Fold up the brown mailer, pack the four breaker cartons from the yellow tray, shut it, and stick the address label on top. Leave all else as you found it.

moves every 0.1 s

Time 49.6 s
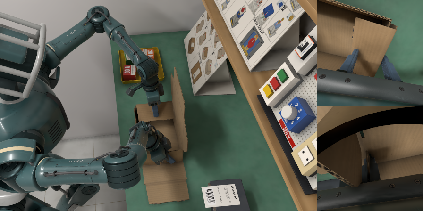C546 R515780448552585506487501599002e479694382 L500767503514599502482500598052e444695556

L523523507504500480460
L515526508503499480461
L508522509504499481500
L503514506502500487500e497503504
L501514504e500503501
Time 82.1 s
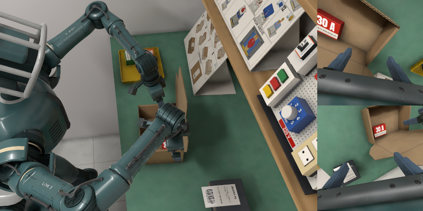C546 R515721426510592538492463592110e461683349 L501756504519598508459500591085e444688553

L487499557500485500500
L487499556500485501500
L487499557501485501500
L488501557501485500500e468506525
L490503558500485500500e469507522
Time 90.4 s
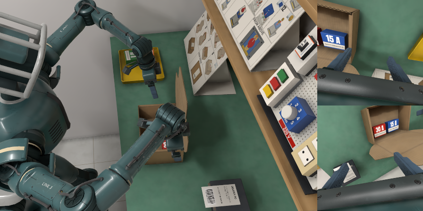C546 R515721426511592538492463592110e461684349 L497755524521598502492500600086e430695569

L488501553500500500500e464511524
L491501552e468511519
L494502553e472511515
L496503554e475510512
L496504554e477510510
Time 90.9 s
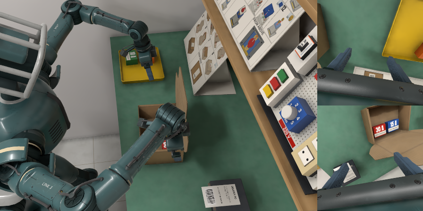C546 R515721426511592538492463592110e461684349 L493757552521598501493500600086e413701578

L496504554e479508508
L496504553
L496503553
L496504554501501500500
L496506553
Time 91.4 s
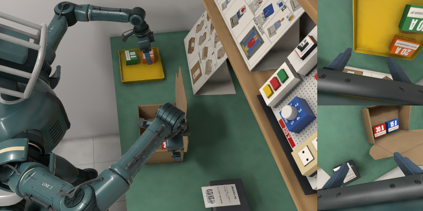C546 R515721426511592538492463592110e461684349 L490759580520598501494500600086e404705582

L496512551
L497517550
L497522548
L497521539e504502499
L499512521
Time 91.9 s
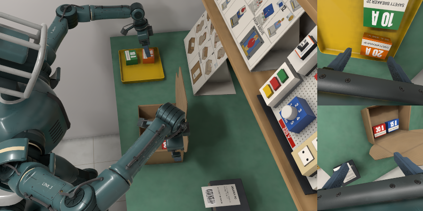C546 R515721426511592538492463592110e461684349 L488768604520598501494500600086e405708582

hold
hold
hold
L498508502500500499508
L496517504499500499500
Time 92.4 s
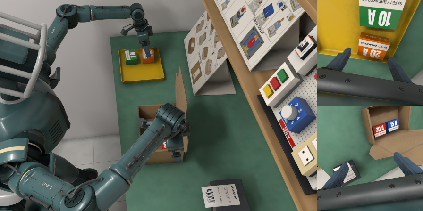C546 R515721426511592538492463592110e461684349 L488770604521598502494500600093e405708582

L497522504
L499519501
L500511499
L500504499
hold
hold
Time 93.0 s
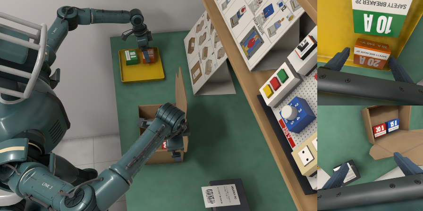C546 R515721426511592538492463592110e461684349 L487777605521598501494500600094e405711582

L500500500500499500479
hold
L500500500500500500500
hold
L500500500500500500496
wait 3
L500499500
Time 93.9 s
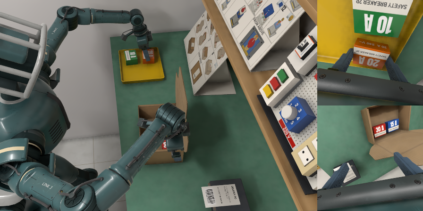C546 R515721426511592538492463592110e461684349 L487777605521598501493500600075e405711582

L500496500
L500483499
L501463496
L501451488
L502452478
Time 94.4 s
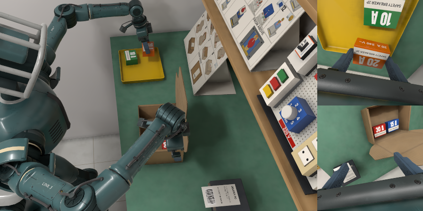C546 R515721426511592538492463592110e461684349 L488761601521598501493500600075e403708582

L503465467
L504481455e499490499
L505492447
L506496445
L506497445
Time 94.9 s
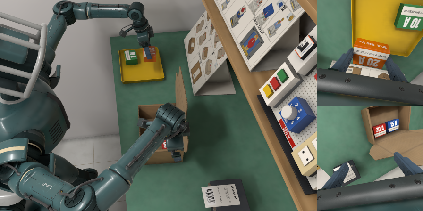C546 R515721426510592538492463592110e461684349 L490754580521598502493500600075e403704582

L505498445
L505497444
L505497446e518489493
L506497445
L506497446500499501500
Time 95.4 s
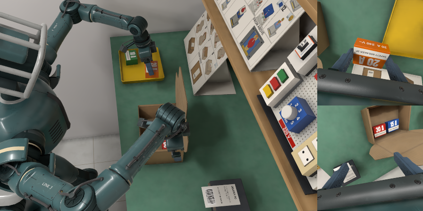C546 R515721426511592538492463592110e461684349 L494752548521598502492500600075e412700579

L505497445
L504497446e527488485
L502498446e527488483
L501499445e528487480
L500500445e528488478
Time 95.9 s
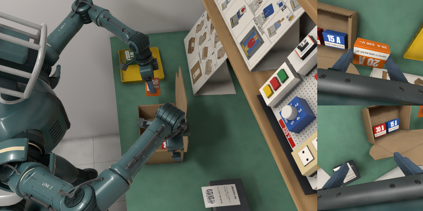C546 R515721426511592538492463592110e461684349 L496751519521598502492500600075e427694570

L499500445e529489475
L499500446e529490473
L498501446e529490469
L499500445
L499500445499499500500
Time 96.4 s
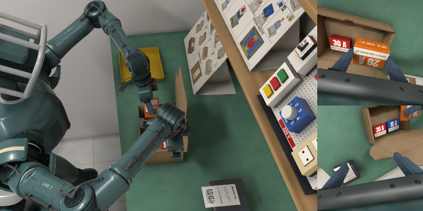C546 R515721426511592538492463592110e461684349 L495751491521598502492500600075e443688555

L499500445
L499501445e524494458
L500511453e521499461
L501527463e519508468
L502542479e516519480
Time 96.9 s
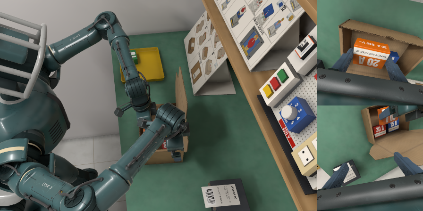C546 R515721426511592538492463592110e461683349 L496759467521598502491500600075e455688535

L502549491e513524488
L501546499e509523495
L501536500e506518497
L501521500
L501509500
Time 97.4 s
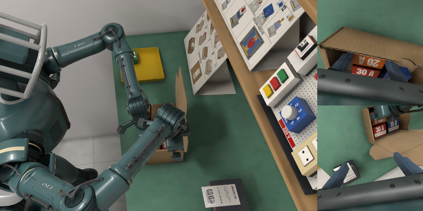C546 R515721426511592538492463592110e461684349 L496777465522598502491500600075e459698531

hold
hold
L500500500
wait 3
L500500500500500500511
hold
hold
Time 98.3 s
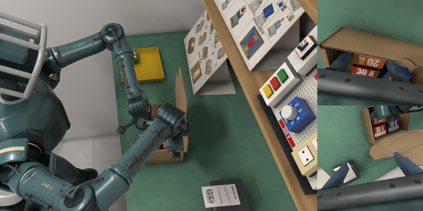C546 R515721426511592538492463592110e461684349 L496777465522598502491500600085e459698531

hold
hold
L500499501
L500496501
L498479501
L497459501
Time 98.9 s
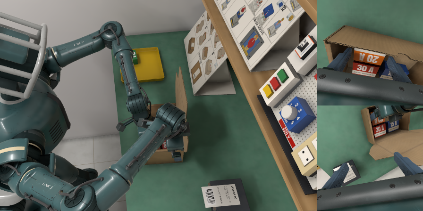C546 R515721426510592538492463592110e461684349 L496771466522598502491500600086e459696532

L497451509
L497456520e484477519
L498470536
L500487548500499501500
L501497555
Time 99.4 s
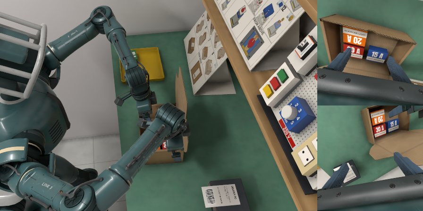C546 R515721426511592538492463592110e461684349 L495755482521598501490501599086e450688545

L502500555501498500500e474504538
L502500556e471504537
L502499555500499500500e471508534
L501499556500499500500e469508532
L501499555500498500500
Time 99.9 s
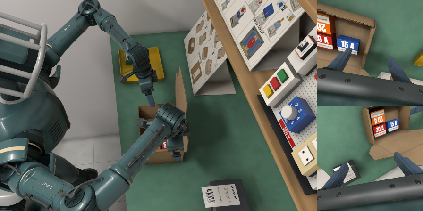C546 R515721426510592538492463592110e461684349 L495755511521598502488501599086e435692564

L501499555
L500500555
L494501555501499500500
L488502553501498500500e465510520
L483502553e461510519
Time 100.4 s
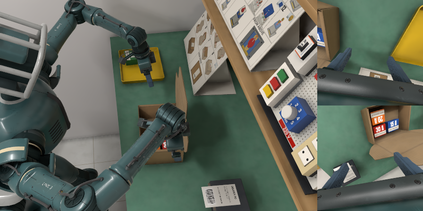C546 R515721426511592538492463592110e461684349 L492755540521598503486500599086e418698576

L481503551500499500500
L479504551500498500500
L479504551
L479503551
L479504550501499500500
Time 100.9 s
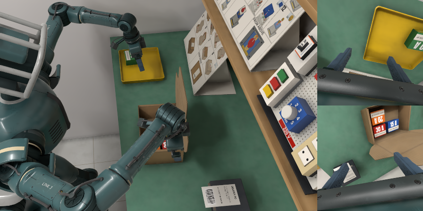C546 R515721426510592538492463592110e461684349 L480757567521598503484501599086e398706583

L479504551501498500500
L479505551
L480509550500499500500
L480514549500498500500
L481519547
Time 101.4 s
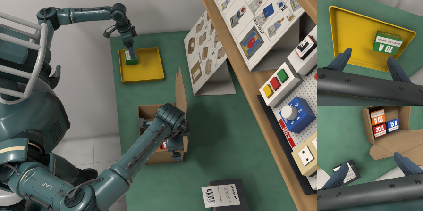C546 R515721426511592538492463592110e461684349 L469762593521598503481501598086e384713584

L482522545
L487517531501499500500
L494508513
L500501501
hold
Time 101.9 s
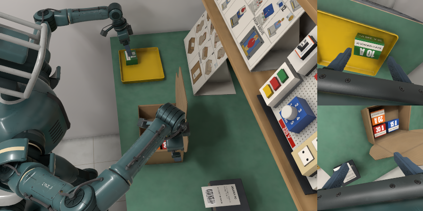C546 R515721426511592538492463592110e461684349 L465768603521598504480500598086e380715584

L501500499500500500508
L502508497
L504517494500501500500
L503522495
L502520497
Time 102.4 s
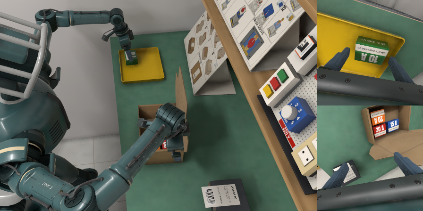C546 R515721426511592538492463592110e461684349 L466774602521598504481500598094e381715584

L500514499
hold
hold
hold
L500500500500500500479
hold
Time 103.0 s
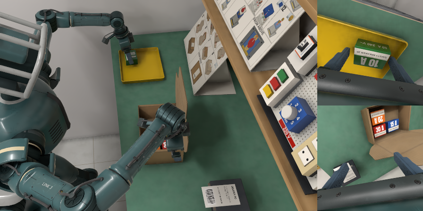C546 R515721426511592538492463592110e461684349 L466777602521598504481500598093e381716584

hold
hold
L500500500500500500496
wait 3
L500499501
L500497501
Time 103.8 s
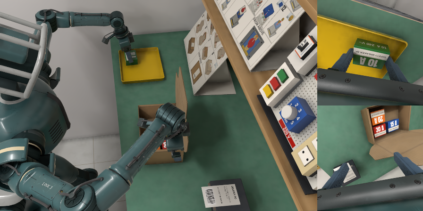C546 R515721426511592538492463592110e461684349 L466777602521598504481500598075e381716584

L501487499
L502467496
L503453490
L507451481500501500500
L512462470500502500500
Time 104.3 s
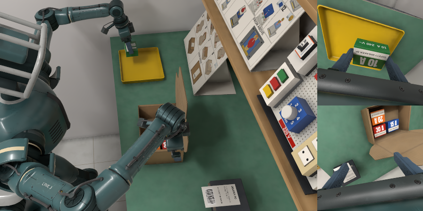C546 R515721426511592538492463592110e461684349 L468758596521598504482500598075e382714584

L517477459
L520490452500501500500
L521496449500502500500
L521497449499502500500e526488498
L521497448e528487497
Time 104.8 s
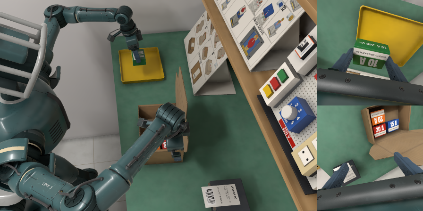C546 R515721426511592538492463592110e461683349 L479753571521598503484500599075e393710584

L521497448499501500500e532487495
L521497448500502500500e534487493
L521497449e537486490
L521497449500501500500e537486488
L520497449499501500500
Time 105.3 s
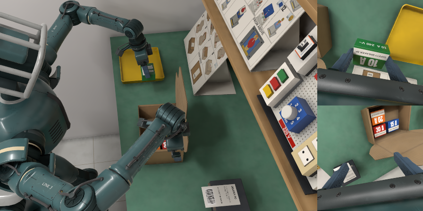C546 R515721426511592538492463592110e461684349 L490752544521598503486500599075e411702579

L518497448499502500500
L513498447
L506498446500502500500e532488480
R503497503501499500500 L500499445e529487479
R510489509504496499500 L497500445500501500500
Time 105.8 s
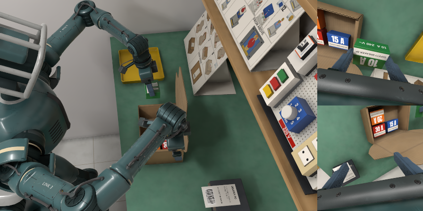C546 R515720427510592539491462592110e461684349 L495751519521598503488500599075e429696569

R516483516507492499500 L496501445500501500500
R519480519508491499500 L496502445500502500500
R519480519508491499500 L496508449
R518481521508492498500 L498523460499501500500e524503476
R515486524507493498500 L500538474e519512483
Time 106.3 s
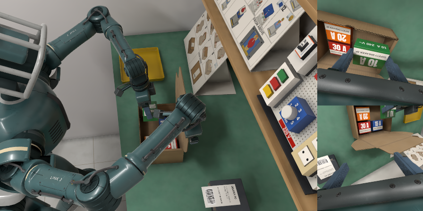C546 R525710437505585553476450583110e468684359 L494758491521598502490500600075e444695555

R511493528504495499500 L502548488e514519490
R506500530501497499500 L502548497e509522496
R503503531499499499500 L501538501e505518499
R501504527498500499500 L500525501e503513500
R500503515 L500511500e501504500
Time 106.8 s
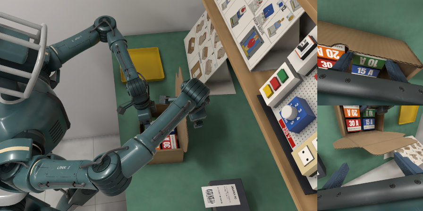C546 R527710452504585553472450582110e473683371 L494777489521598502491500600075e449704553

R500501504 Le500500500
hold
hold
hold
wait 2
R500499500
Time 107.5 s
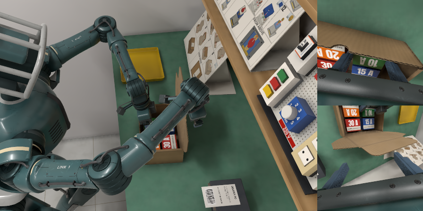C546 R527710452504585553472450582110e473683372 L494777489522598502491500600075e449704552

hold
hold
hold
R499507500499500500500 L500501500500500500511
R499513500498500500500
R499514500498498500500 L500498500
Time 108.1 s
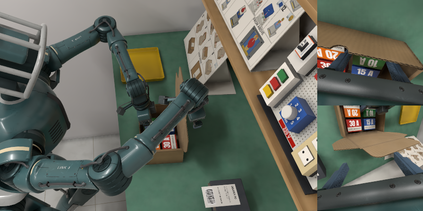C546 R527713452504585552472451583110e473684372 L494777489522598502491500600086e449704552

R499511499497496500500 L501491500
R497507499496493499500 L501471501498500498500
R495503500496491497500 L501453503497500496500
R494503500496490497500e499496504 L501444508496500495500
R494503500495490497500 L502447515495500497500
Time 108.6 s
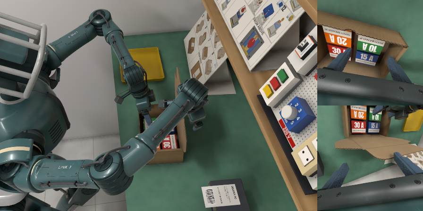C546 R525715452501587549462455581110e474684373 L494763490525597499491503600086e444697557

R494504499495491498500 L502456528492500499500e470490526
R493506499495490498500 L503464540490501501500
R493507500494490498500 L504470546490501503500
R493509500494490497500 L505472548489501503500
R492512500493487495500 L505472548489501503500
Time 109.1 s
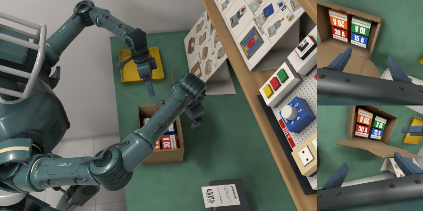C546 R521714452496590543445462574110e474683375 L496741510524595481492521597086e427697571

R491516501491484493500 L508473546490500503500
R493519502490483492500 L524477535492499502500e499498500
R497522504489482492500 L542483522493499500500e517495489
R500524505489482492500 L555488509495498498500e530494480
R500520506490482492500 L558493500497497498500e539495472
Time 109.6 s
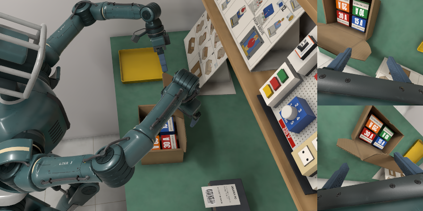C546 R517720453495595531420478556110e475684378 L510730526523592467490536593086e429697570

R499515507492482492500 L554497488498498499500e542496466
R500515507494483493500 L547502476499499502500e541497460
R499519504 L529511461500501506500e537499460
R498522501500499499500 L510516453501503509500e529500465
R498522497501509502500 L501512466501502507500
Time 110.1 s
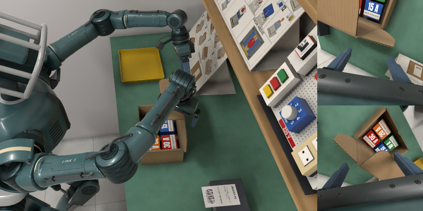C546 R516728456497597524409487539110e476686381 L528732512516592465488537592086e449696551

R500521494501516504500 L500505487
R501519493500520505500 L500502499500500500500
R502515494500519504500e499501493
R502509496499512502500
hold
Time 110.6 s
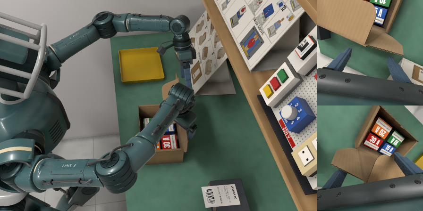C546 R516736453497596526424481562110e476688376 L528733509514593465488536592086e450696549

R501501500499501500500
R501501500
R501501501500501500500 L499500500500500501524
R502501504499506501500 L494500500500502504500
R503500508497513503500 L490501499499503508500
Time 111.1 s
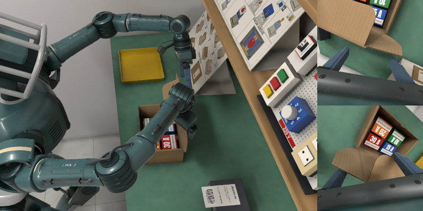C546 R517736453497597526427481566110e476688377 L527733509511593465488536593102e450696548

R504500510496516504500 L490501499499502507500
R504500509496517503500 L493501499499501505500
R505501506497517503500 L495501500500499503500
R505501505498517503500 L497501500500498502500
R505501504498517503500e500495511 L497501500500495502500
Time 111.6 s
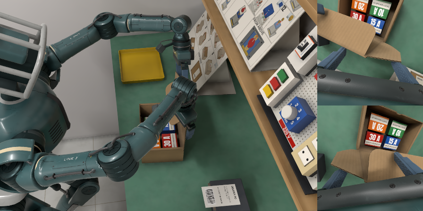C546 R519736457498598520450481584110e477686384 L524734509504593464486536592110e451696548

R503501503498517503500e499494509 L495502500499493503500
R501501503499516503500 L493502500498490504500
R499501502500515503500 L492502499497488505500
R497501502500515503500 L491502497497486506500
R495501501500515503500 L491503495497486506500
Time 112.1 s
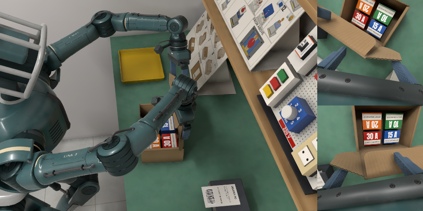C546 R519736458498598519475481595110e476684386 L521734508504592462466537587110e448697552

R497501500500510502500 L494502496498491504500
R499500499 L498501498
R500500499500502500500
hold
hold
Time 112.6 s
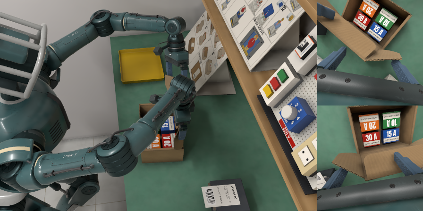C546 R518737458498598519482481597110e476684385 L519735507504592461459537583110e447697553

R495498503504508499500 L499501497498495502500
R489496506509514497500e493491479 L498502494497492505500
R485494507514512496500e491493470 L495502489496492505500
R485493507517506495500e491498467 L493502486497495503500
R486494508518502494500 L492502485498497500500
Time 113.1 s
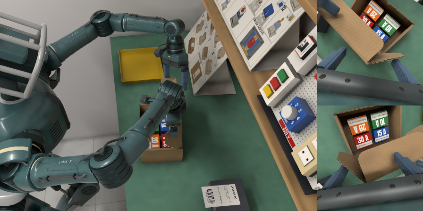C546 R513735460507593536494464593110e473682374 L518736504503591458449538577110e447698554

R486494509517500494500 L492500485498500497500
R482495511516501496500 L491498484499502496500
R480495512514503498500 L491496483500504496500e495495503
R486497508509503499500 L494496487500503497500
R494499504504501500500
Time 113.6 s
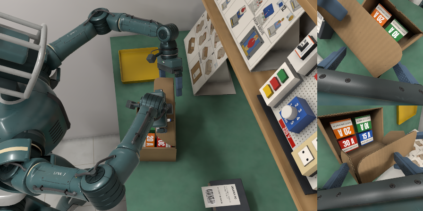C546 R505732465515580558493443582110e469684363 L514735496507590457454541579110e445697556

L500500500499500500500
hold
hold
hold
R485504503499502498486 L490502503499505499486
